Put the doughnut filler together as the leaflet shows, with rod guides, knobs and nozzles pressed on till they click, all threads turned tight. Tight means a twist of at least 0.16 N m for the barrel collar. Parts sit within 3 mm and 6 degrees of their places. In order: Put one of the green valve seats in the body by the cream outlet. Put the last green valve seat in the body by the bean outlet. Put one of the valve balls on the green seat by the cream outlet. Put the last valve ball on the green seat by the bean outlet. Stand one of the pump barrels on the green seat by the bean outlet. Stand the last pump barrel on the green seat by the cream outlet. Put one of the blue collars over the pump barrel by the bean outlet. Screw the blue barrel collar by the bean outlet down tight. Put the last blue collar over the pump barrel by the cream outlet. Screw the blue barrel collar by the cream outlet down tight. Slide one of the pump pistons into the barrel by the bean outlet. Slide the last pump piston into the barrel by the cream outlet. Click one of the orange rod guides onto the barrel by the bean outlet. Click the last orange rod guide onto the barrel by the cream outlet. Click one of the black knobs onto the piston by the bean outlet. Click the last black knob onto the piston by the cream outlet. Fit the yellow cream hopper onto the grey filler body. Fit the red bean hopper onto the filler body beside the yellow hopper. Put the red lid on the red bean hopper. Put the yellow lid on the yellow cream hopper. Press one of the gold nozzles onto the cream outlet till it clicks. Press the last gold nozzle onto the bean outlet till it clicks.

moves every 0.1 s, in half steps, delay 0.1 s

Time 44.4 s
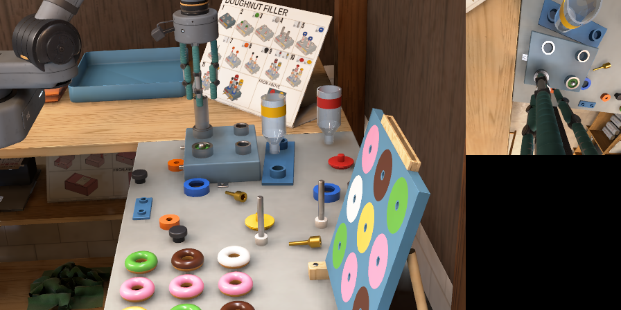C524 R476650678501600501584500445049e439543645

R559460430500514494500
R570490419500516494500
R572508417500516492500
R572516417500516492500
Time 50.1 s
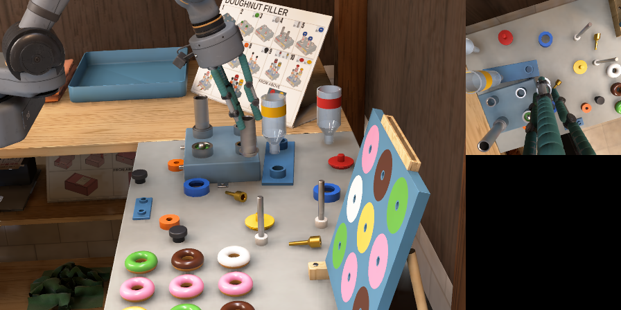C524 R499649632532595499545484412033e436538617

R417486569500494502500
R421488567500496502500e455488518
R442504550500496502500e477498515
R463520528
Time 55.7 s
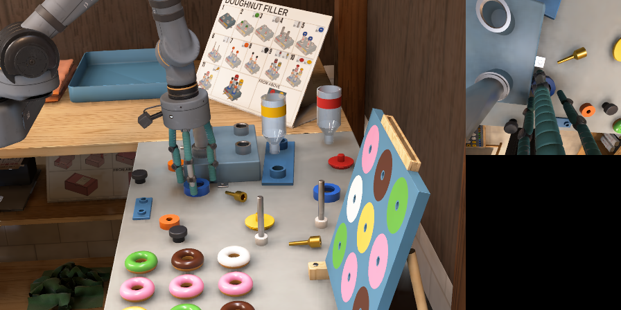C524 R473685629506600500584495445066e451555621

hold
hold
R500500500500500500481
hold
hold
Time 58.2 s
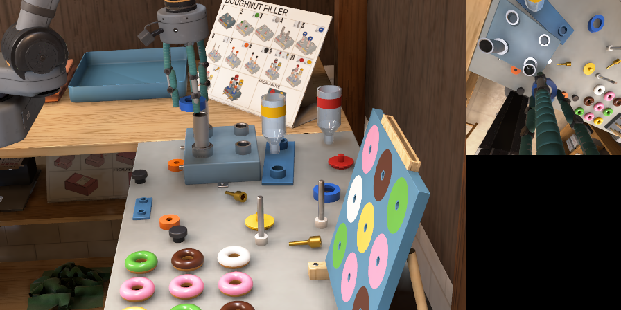C524 R474642640505600500598496480056e427534617

R502500536500464500500
R502500536500464502500
R502502536498464502500
R502502536498464500500
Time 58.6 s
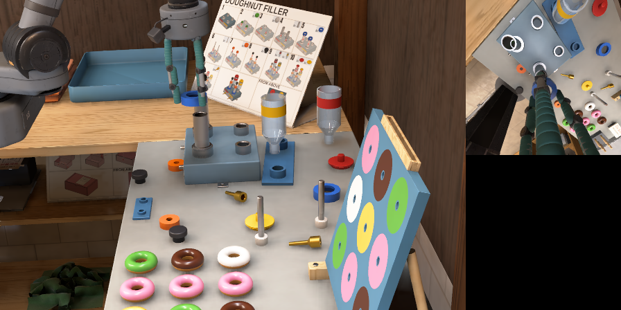C524 R474642648504600500600496509056e429535621

R502500536500464500500
R502500536500462502500
R502500536500462502500
R502502536500464500500
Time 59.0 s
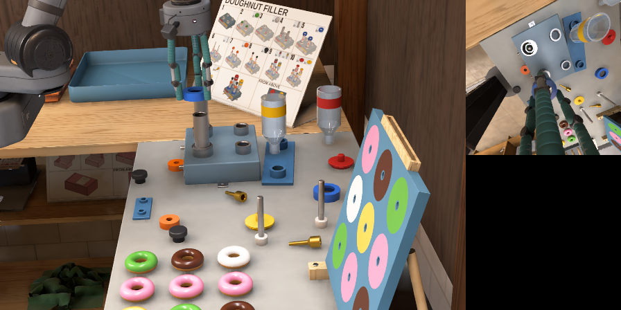C524 R474642656503600500593497537056e432537627

R502502536500464500500
R500500538500464502500
R502500538500464502500
R502500536500464500500
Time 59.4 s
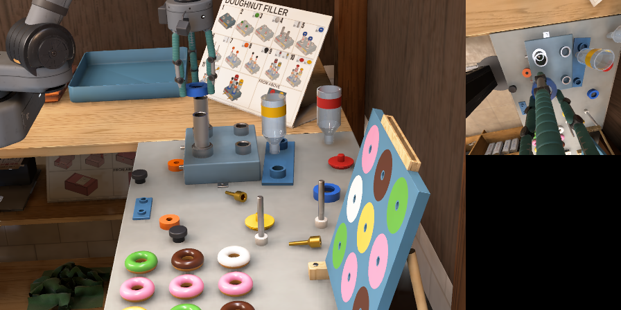C524 R475642664502600500579498562056e434539632

R503502534500464500500
R502500536500464500500
R502502536500464502500
R503506534500464502500
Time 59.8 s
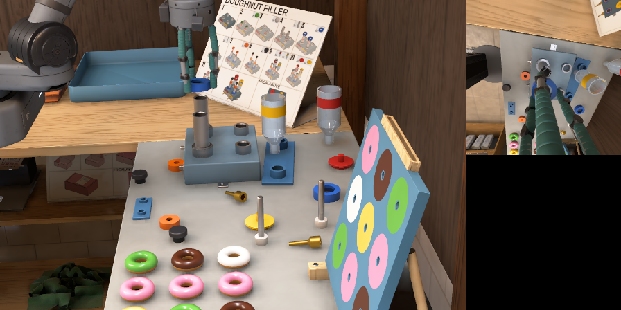C524 R475642672501600501558499581056e435541637

R501516526500472500500
R501524518500484498500
R500516508500492500500
hold
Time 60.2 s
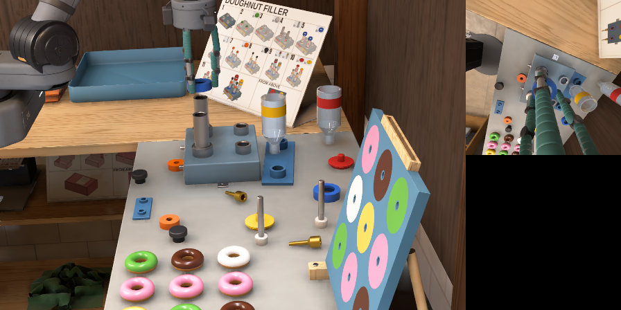C524 R475646678500600500540500592056e438543643

hold
hold
R500500500
R500512500
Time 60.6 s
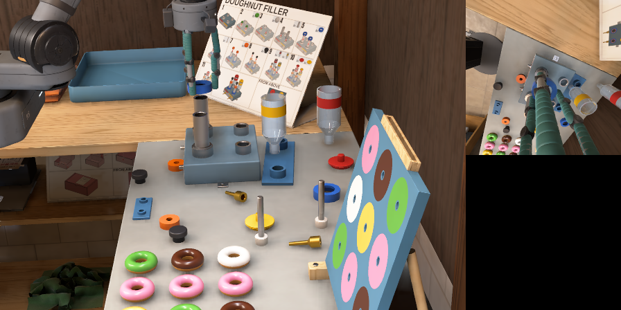C524 R475646679500600500539500592056e438544643

R502532498
R502540498
R502532500e510518502
R500520500
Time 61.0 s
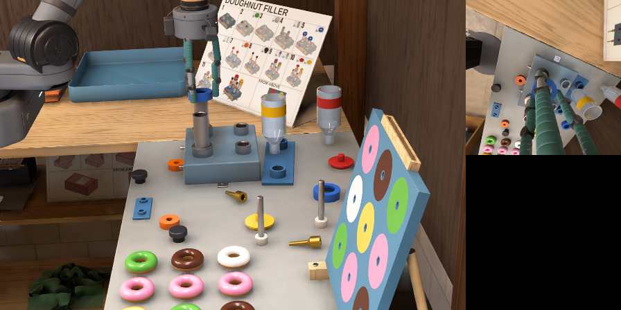C524 R476652679500600500539500592056e440546644

hold
hold
hold
R500520500
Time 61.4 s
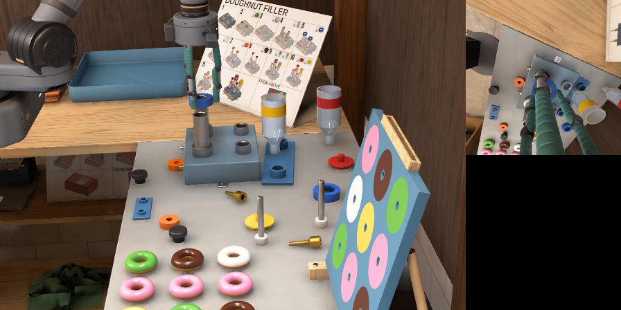C524 R476655678500600500539500592056e440547644

R500542500
R500556500
R500556500
R500544500
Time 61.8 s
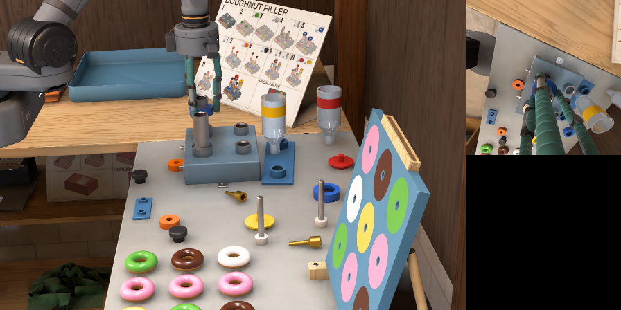C524 R476663679500600500539500592056e443551647

R500528498
R500512498
hold
hold
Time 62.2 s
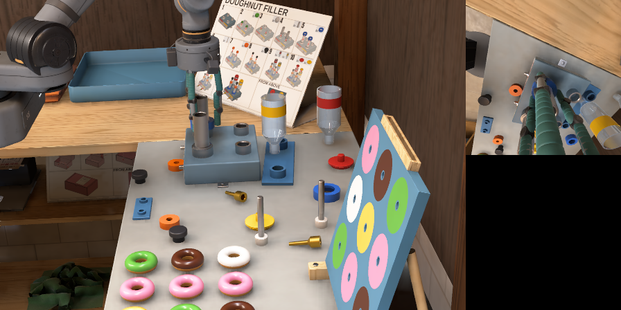C524 R475669679500600501539499592056e445555648

R500500498498544500504
R500500498498586500500
R500500498500600500500
R500500498500602500500
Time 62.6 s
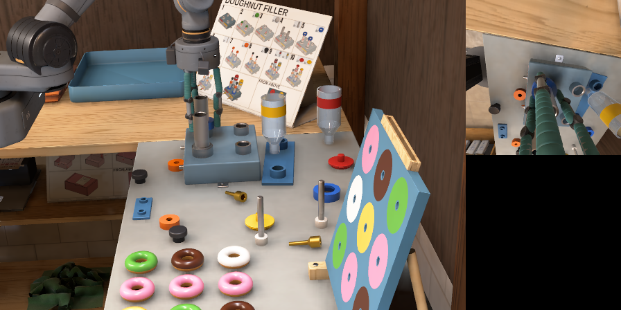C524 R475669679500600500567500575056e445554649

R500500498500602500500
R500500498498600500500
R500500498500600500500
R500500498500602500500
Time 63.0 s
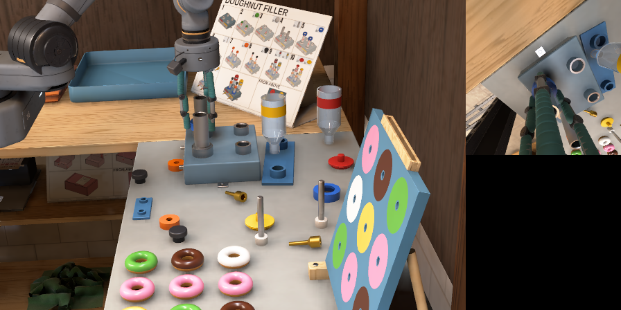C524 R476670679500600500600500507056e445554649

R500500498500602500500
R500500498500602500500
R500500498500602500500
R500500498500602500500
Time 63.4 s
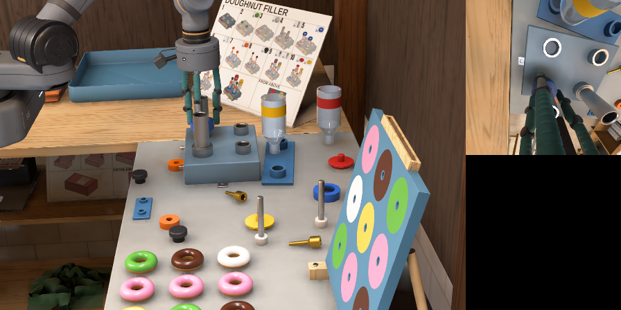C524 R476670679500600500576500435056e446554650

R500500498500602500500e500502498
R500500498500602500500
R500500498500600500500
R500500500500602500500
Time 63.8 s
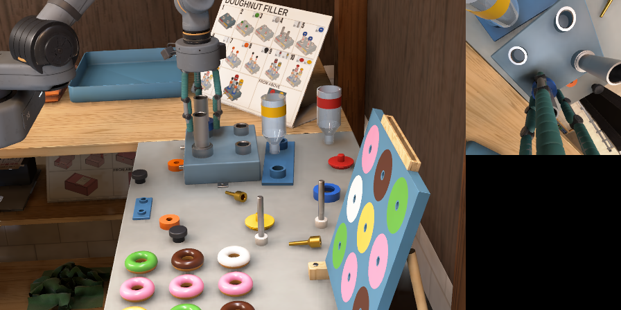C524 R476670679500600500508500400056e446554650

R500500500500602500500
R500500500500602500500
R500500500498602500500
R500500500498602500500
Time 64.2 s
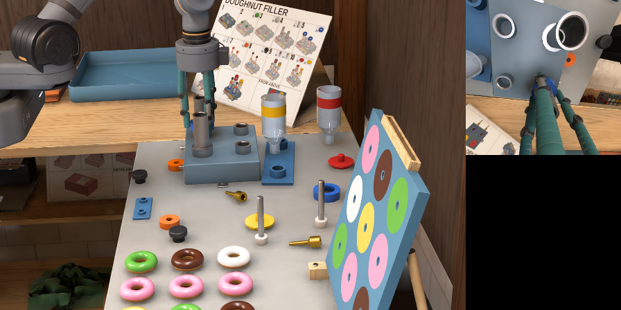C524 R475670679500600500435500424056e446553651

R500500500500600500500
R500500500500602500500
R500500500498600500500e498502498
R500500500500600500500
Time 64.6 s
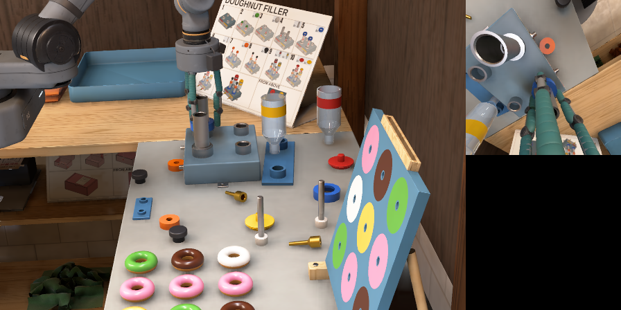C524 R475670679500600500400500492056e446552652

R502500498500602500500
R502500500498594500500
R502500500498558500500
hold
